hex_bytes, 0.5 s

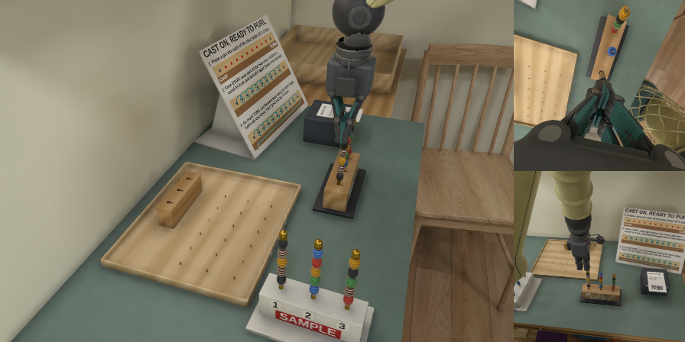R 170 442 780, 0 100 0, 94 0 -33, 0. Base. Camera 1443, 0 57 82, 100 0 0

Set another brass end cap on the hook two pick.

7F74C476E8057FDACFFED800800800
